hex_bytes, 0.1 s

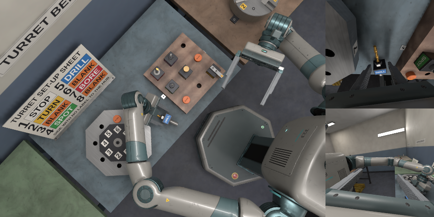R 280 848 106, -46 7 -89, -84 29 46, 128. L 11 1179 36, 46 86 -21, 42 0 91, 62. Camera 1221, 1 100 6, 100 -1 0

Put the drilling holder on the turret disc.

80080080080080080000082280382F800800800849
